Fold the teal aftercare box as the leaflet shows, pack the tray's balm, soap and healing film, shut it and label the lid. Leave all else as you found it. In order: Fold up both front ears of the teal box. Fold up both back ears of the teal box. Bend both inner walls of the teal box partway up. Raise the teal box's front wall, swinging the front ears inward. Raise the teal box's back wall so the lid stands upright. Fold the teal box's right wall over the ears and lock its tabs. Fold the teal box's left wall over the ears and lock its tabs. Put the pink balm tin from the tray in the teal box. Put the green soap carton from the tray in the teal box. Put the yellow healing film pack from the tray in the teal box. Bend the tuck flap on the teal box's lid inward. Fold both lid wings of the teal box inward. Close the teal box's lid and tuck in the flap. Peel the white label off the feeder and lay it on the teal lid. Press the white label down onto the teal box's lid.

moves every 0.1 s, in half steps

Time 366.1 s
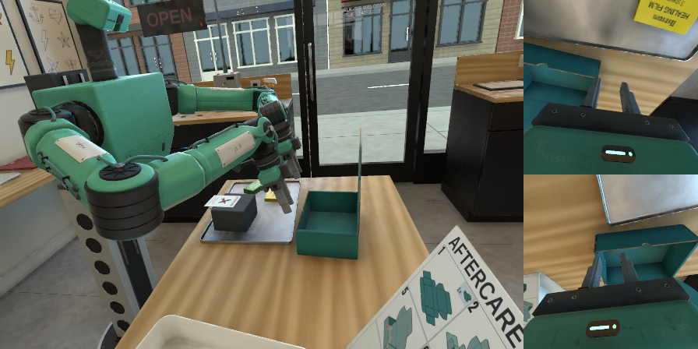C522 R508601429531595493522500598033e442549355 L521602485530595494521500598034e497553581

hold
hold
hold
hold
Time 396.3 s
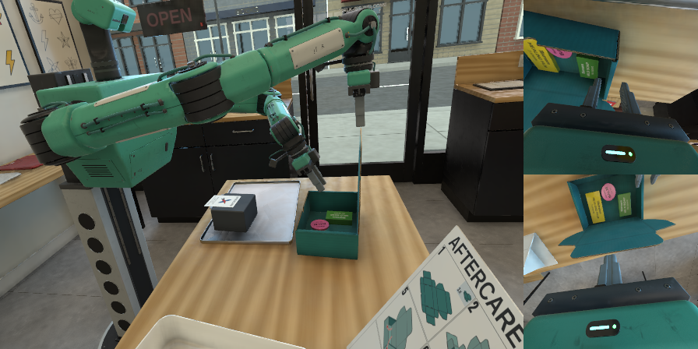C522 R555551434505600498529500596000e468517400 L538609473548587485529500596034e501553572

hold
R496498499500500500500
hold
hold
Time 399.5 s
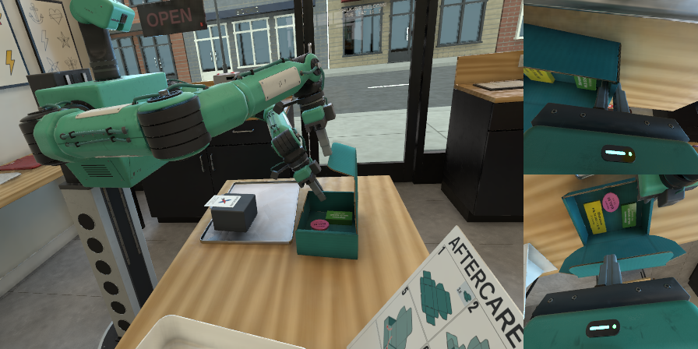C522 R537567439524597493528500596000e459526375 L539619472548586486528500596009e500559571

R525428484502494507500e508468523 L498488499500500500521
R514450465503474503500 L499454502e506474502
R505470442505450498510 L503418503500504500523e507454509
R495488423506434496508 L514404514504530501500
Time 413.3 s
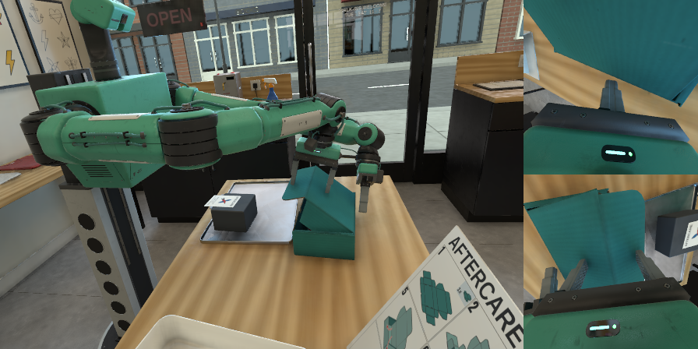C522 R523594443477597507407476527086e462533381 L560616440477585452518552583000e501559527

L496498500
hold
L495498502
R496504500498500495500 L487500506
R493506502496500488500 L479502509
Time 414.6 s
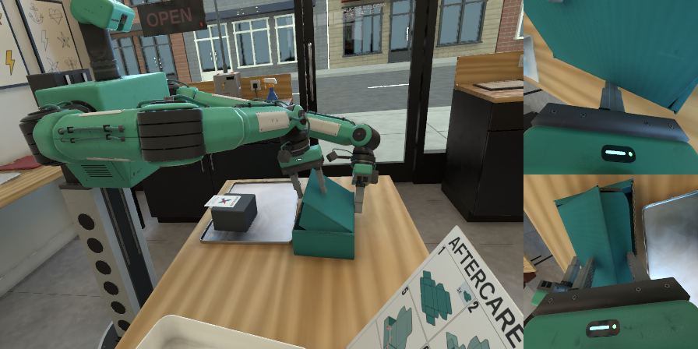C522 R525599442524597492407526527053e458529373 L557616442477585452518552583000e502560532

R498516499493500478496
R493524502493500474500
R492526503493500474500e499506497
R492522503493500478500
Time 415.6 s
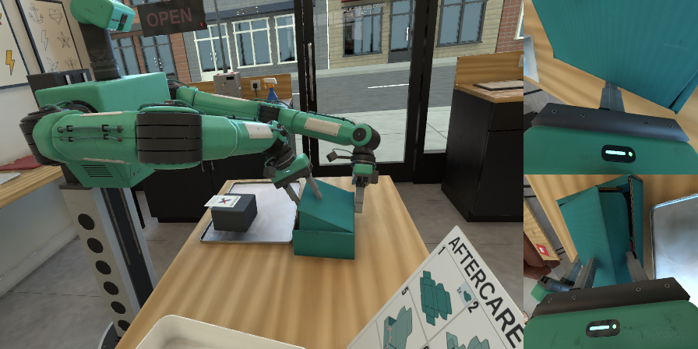C522 R523605443545589487415547524053e457530371 L557616441477585452518552583000e502560532

R493506502504500517500
R485512505510500534513
R479514505513502544500
R476512506514502548516
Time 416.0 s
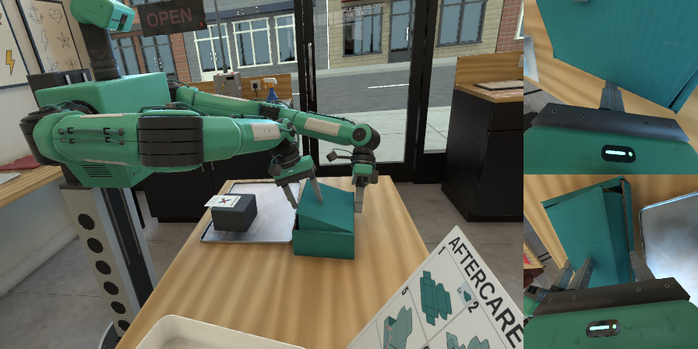C522 R521607444527596492408528527066e457532372 L557617442477585452518552583000e502560532

R476514506512500546500
R483518506513500539505
R488524504508500524500
R495526502e506516511
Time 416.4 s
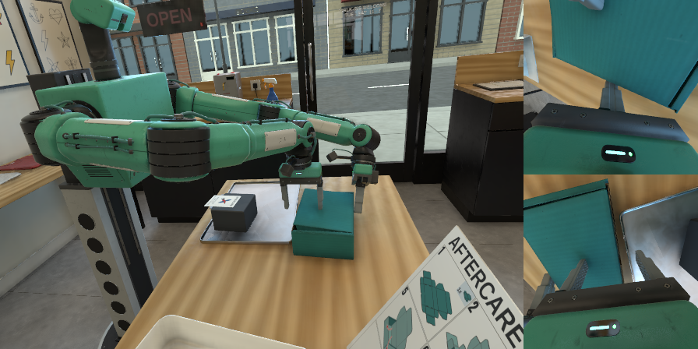C522 R518610444501600499404501528085e459537374 L557617442477585452518552583000e502560532

R495518502 Le499496491
hold
hold
R497500501
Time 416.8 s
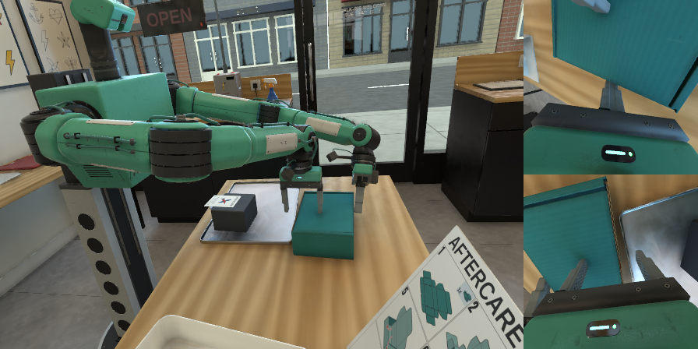C522 R518613445501600499404501528086e459537375 L557616442477585452518552583000e502560532

R497494501 L499494504
R500462500502498501500 L511472517
R499428502501492503486 L521446536
R473426513496462505500 L521426557
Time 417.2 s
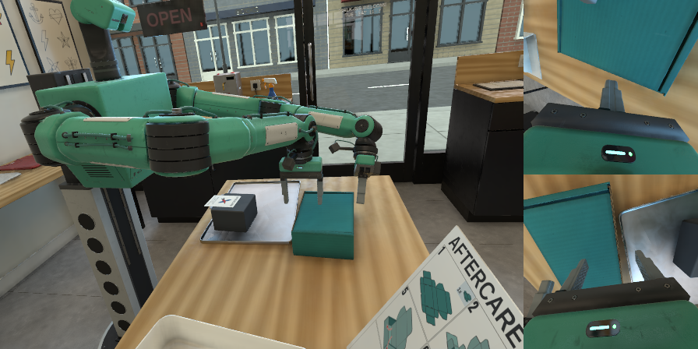C522 R518603445499600500403499523073e459534374 L560609446477585452518552583000e503557535

R443448525493430508485e503468508 L517422573e511464556
R424466535492412510500e505474510 L514428576e508468557
R417472537491406512500e507480516 L508442563499498502500e504476546
R416478534491406513500e510484519 L502468533e500488522
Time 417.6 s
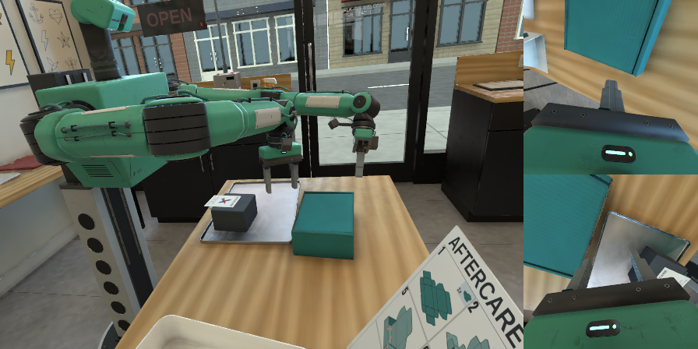C522 R502597452495599491409492460069e459527376 L563596461478584451517553583000e505551548

R414478533491404513500e509480521 L500486511500500500500
R416478534491404512500
R416476534491404512500 L495498496501504498500
R418476535491406512500 L485492490499522491500
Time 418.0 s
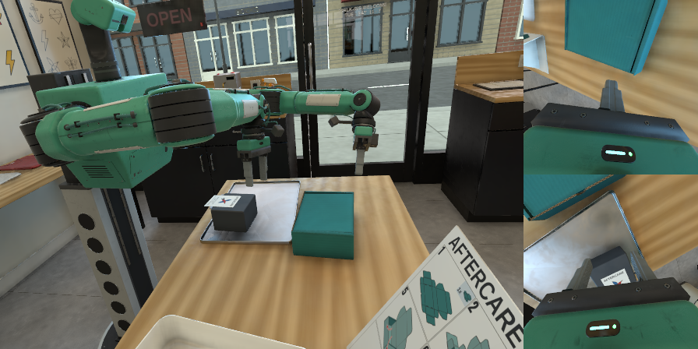C522 R486593458496598482450482415069e461523380 L563595461477584452519553583000e505550549

R417478537491406512500e514478535 L472488478500542483500
R417478537489406513500 L462484466501560475500
R418478535489406513500 L458482460501570470510
R419478537491406512500 L458480460501576468507e500474449
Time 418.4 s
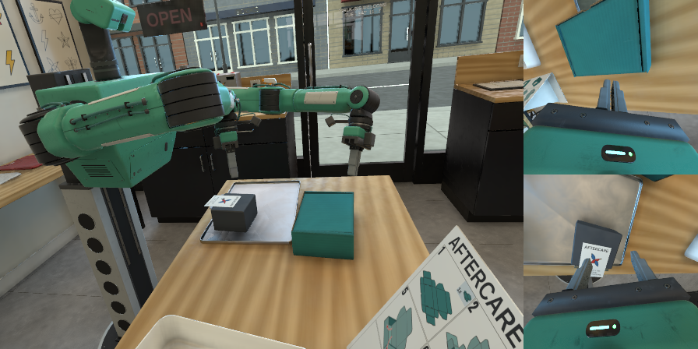C522 R469588466504596473517473405069e464518389 L556593455474589461557546568004e505547543

R419478537493406512497 L459478461501576468505
R419478537491406513500e514480548 L459478461500574468500
R421480538489408511500 L458480460499574470500
R428498537487414506500 L459480461501576468500
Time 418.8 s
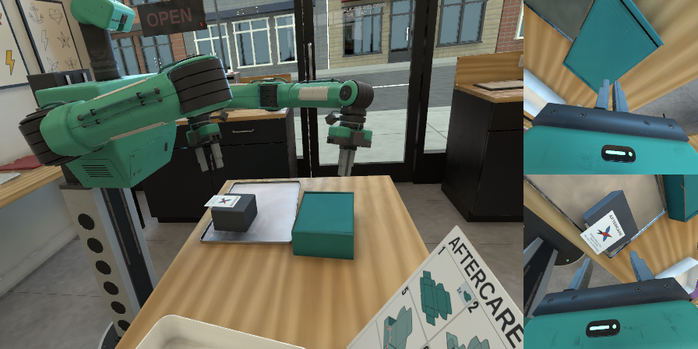C522 R451584474517595473580471447066e467514401 L547588445479595477595525518007e505542535

R442522529484426496500 L462480460501574468507
R468552516484456481500 L467480464500566472500
R492570505488486470500 L472486472500554478500
R502552501494498476500 L483490483501532487500e497484486
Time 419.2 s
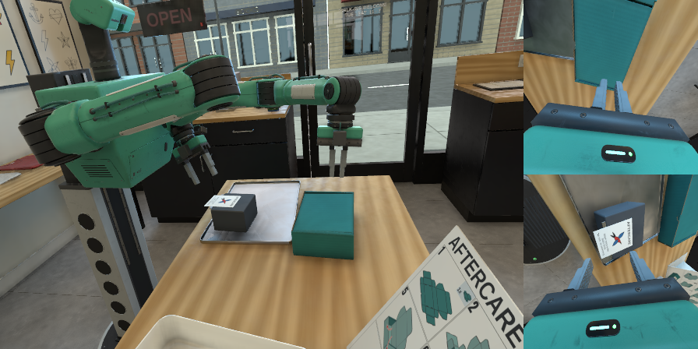C522 R445593477536589471586457474066e470515419 L541585438488598484597508477014e504538529

Le497490490
hold
hold
hold
hold
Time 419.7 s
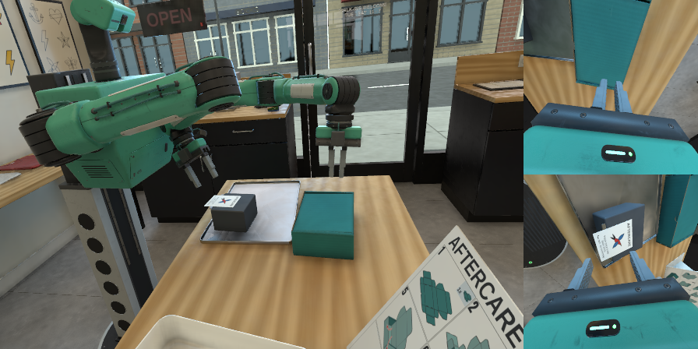C522 R446596477539587470585453474066e471516421 L541585437489598485596506473014e504537528

hold
R497500501
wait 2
R498498499
hold
R503516497
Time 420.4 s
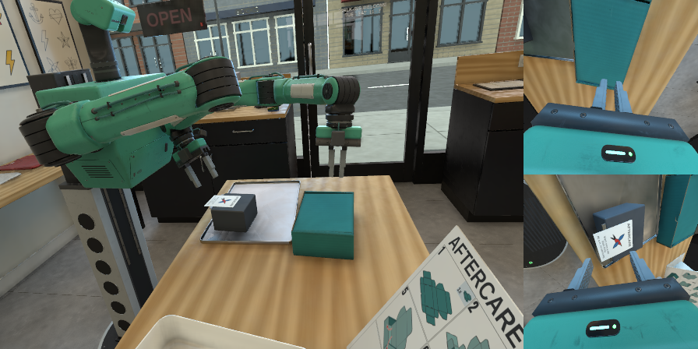C522 R446596477539587470585453474066e471516421 L541585438489598485596506473014e504537528

R513550490
R518568486498502499500
R520564482
R519544484500500500500
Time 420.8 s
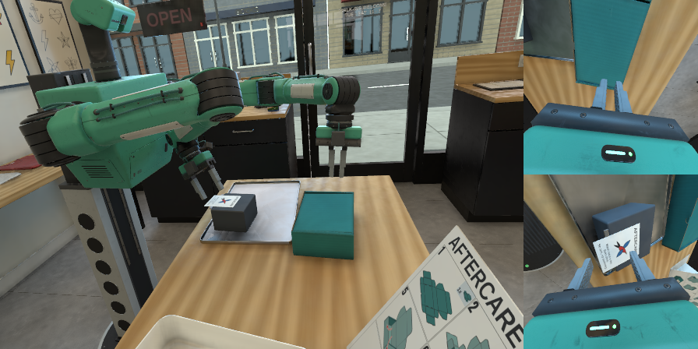C522 R449608475539587469584453474066e472522420 L541585437489598485596506473014e504537528

R518520488
R511500494500500500497
R503490497
R496486500500500500480
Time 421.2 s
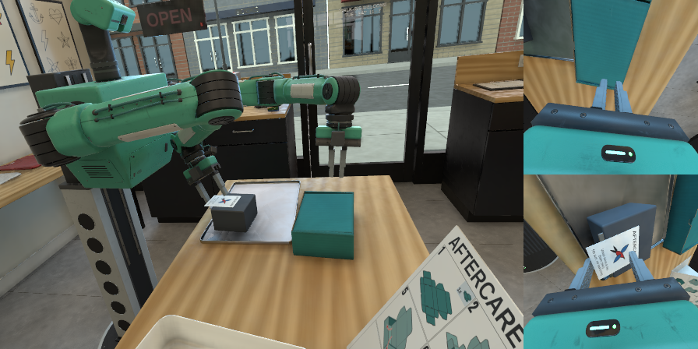C522 R452610473539587469584453474063e471522417 L541585437489598485596506473014e504537528

R490484503
R496490500501500498477
R486498503
R488502504499500497477
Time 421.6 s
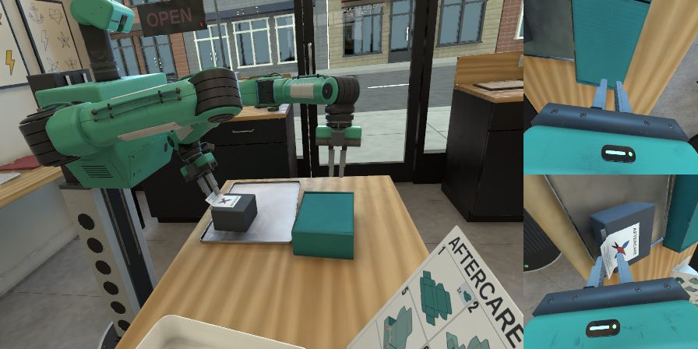C522 R450608474539587470584453474022e471522418 L541585438489598485596506473014e504537528

hold
hold
hold
hold
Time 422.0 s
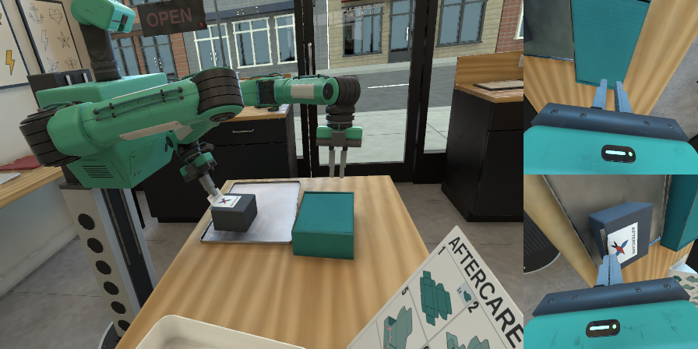C522 R450607474541586469583451474000e472521420 L541585437489598485596506473014e504537528

hold
hold
R497494501
R503482499503500508500
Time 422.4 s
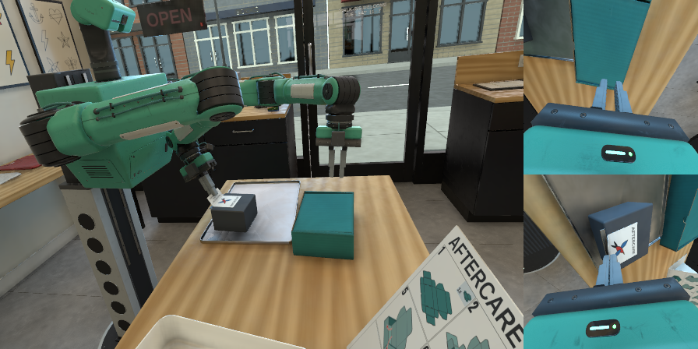C522 R450607474541586469583451474000e471521420 L541585437489598485596506473014e504537528

R505460498505500515500
R508446497507500522500
R510434495509500527500
R518430492511500528500
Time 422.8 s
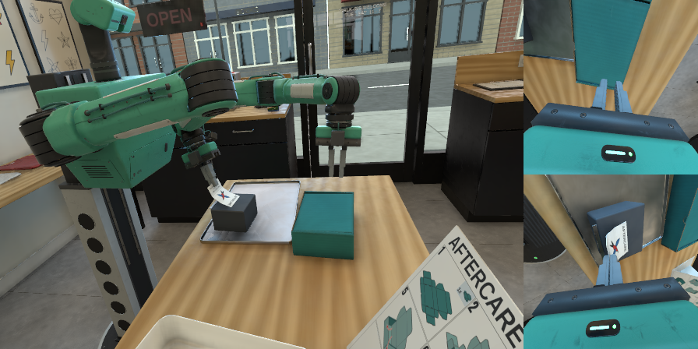C522 R452597473528592473589465472000e469515408 L541585438489598485596506473014e504537528

R545442479507500522500
R571462465504498512500
R593484454501498503500
R601502449498500493500
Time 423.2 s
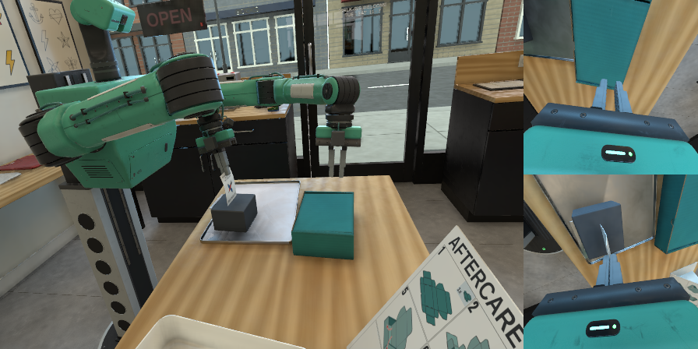C522 R466588467518595476593475472000e464513391 L541585437489598485596506473014e504537528

R606510447494500483500
R606510447490498475500
R610508448489498468500
R610506448489498462500e491490484
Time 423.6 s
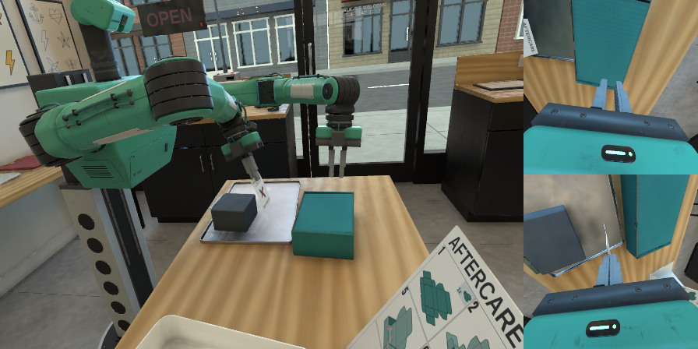C522 R489590456533590471588460474000e461514383 L541585437489598485596506473014e504537529

R611504446486498452500e496492494
R613502445484498442500
R613500447481498433500
R607500451480498430500
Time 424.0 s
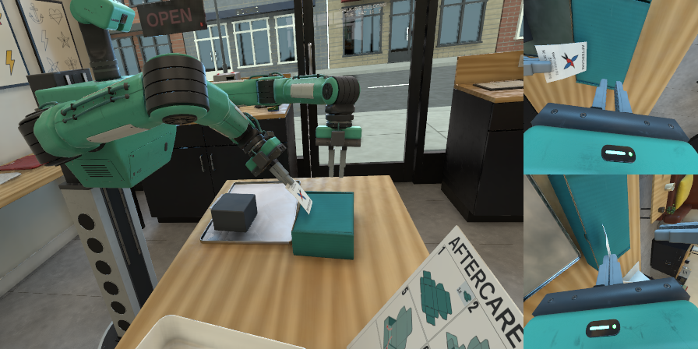C522 R514591444564567463566427481000e460513383 L541585437489598485596506473014e504537529

R575520467484498447500
R541538484491498469500
R514532497
hold
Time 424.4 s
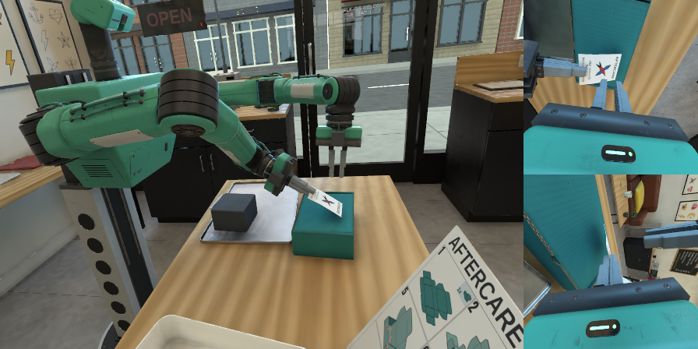C522 R525597439579545459544411488000e463519386 L541585437489598485596506473014e504537529

R497500503501500498500
hold
hold
R506498500
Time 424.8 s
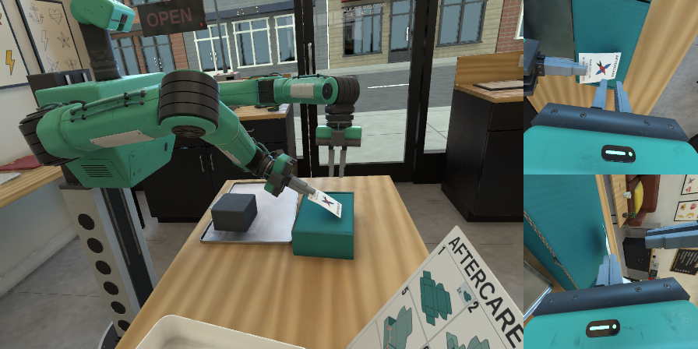C522 R525597439580545459544411488000e464520387 L541585437489598485596506473014e504537529

R513498501
R513504501500502500500
R506510500
R500514500
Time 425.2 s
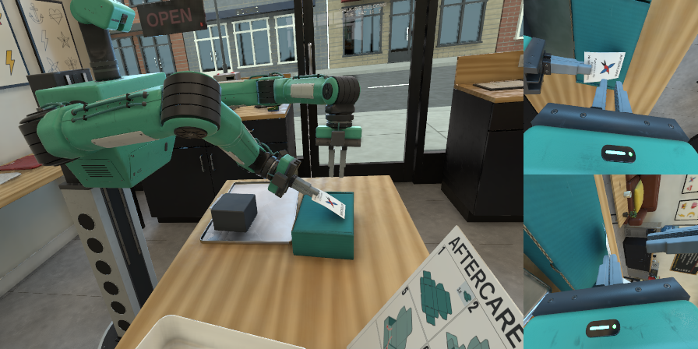C522 R528598439579545459544411487000e464521387 L541585437489598485596506473014e504537529

R497516501
R497522501
R495526502 L496502500
R488530504 L494526498
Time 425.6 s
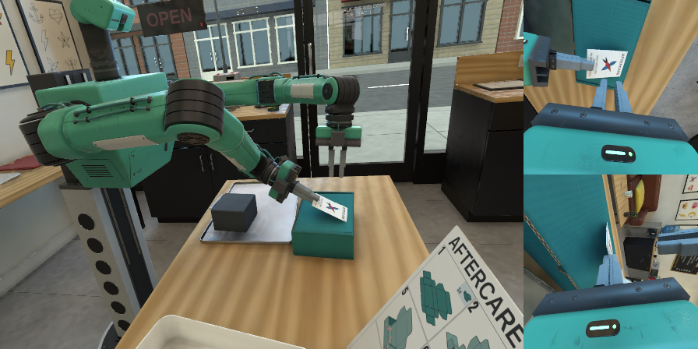C522 R528603439579545459544411487000e465524388 L541585437489598485596506473014e504537529

R483530506 L493554495
R486526503 L490576494
R493518502 L490584494
R498510499 L491582495498500499500
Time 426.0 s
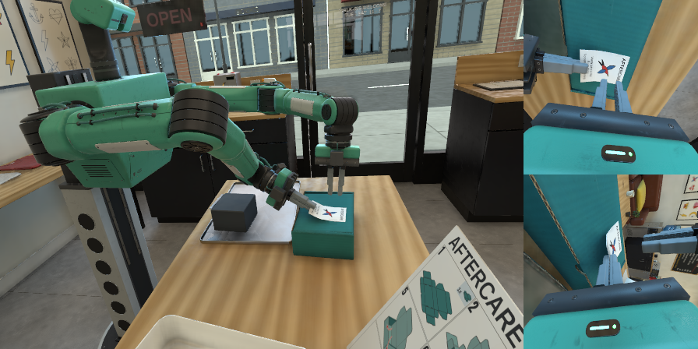C522 R525609440579545459544411487000e466528390 L539600436489598485596506473014e504545528

R498506499 L494570498
L497552501e495526490
L497538501e497514490
L497520501e497512490
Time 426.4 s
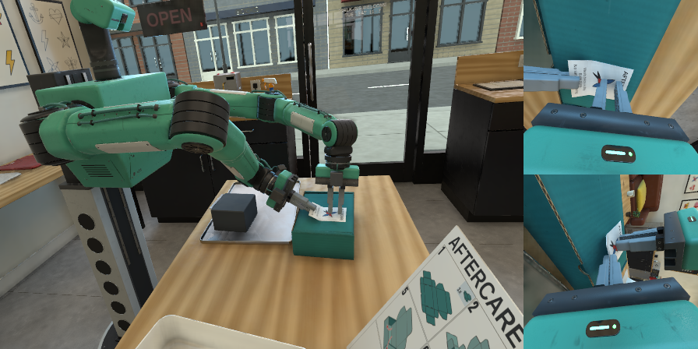C522 R525610440579545459544411487000e466529390 L539611436489598485596506473014e503551527

R499498502 L496512500e497512490
R500496500 Le498506493
R502494501500500500510
R504490500500500500509
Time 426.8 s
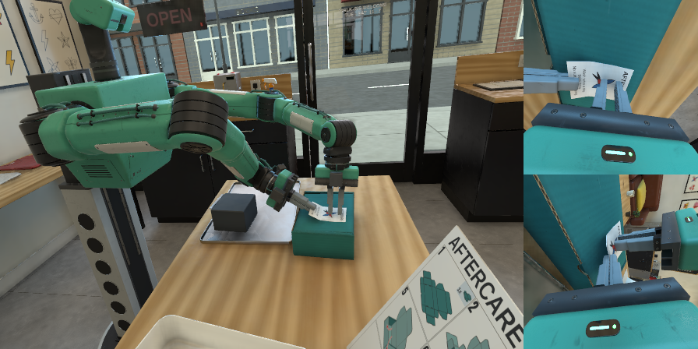C522 R525609440579545459544411487006e466529390 L539612436490598484596505473014e503551527

R502488501500500500509
R484484509
R465480519
R470482516
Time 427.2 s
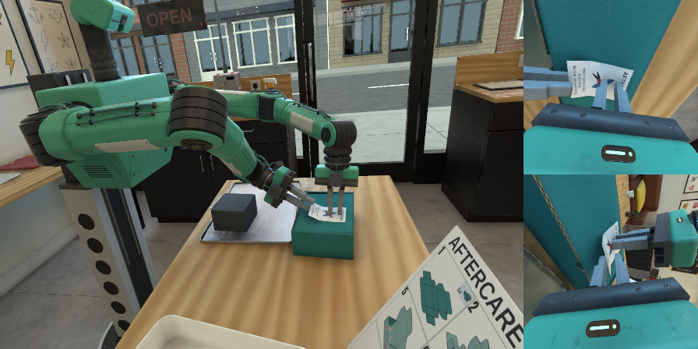C522 R523606441579545459544411487015e466527390 L539612436490598484596505473014e503551527

hold
hold
hold
R498498499
hold
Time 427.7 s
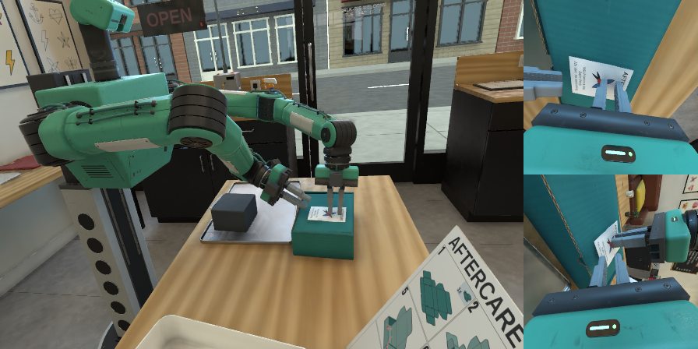C522 R521605442579545459544411487015e466526390 L539612436490598484596505473014e503551527

R487486506
R468464516
R452444507500498500510 L497502501
R445434477500496500500 L497484501
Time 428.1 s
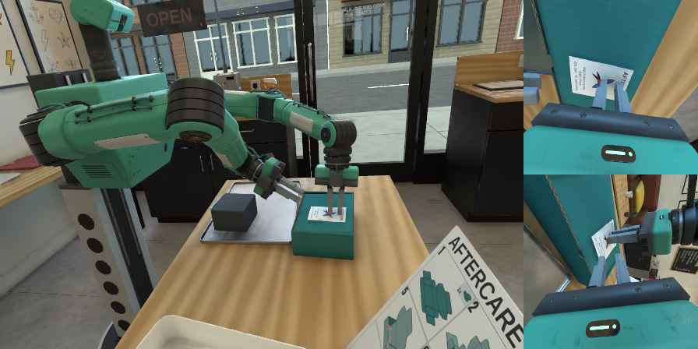C522 R516599444580545459544411488025e465522389 L539612436490598484596505473014e503551527

R448436439500494500521 L483478504499500497500
R453442417500492500500 L455482511497500490500
R458452413500492500521 L449502515498500489500
R466460422500492500500 L470522510
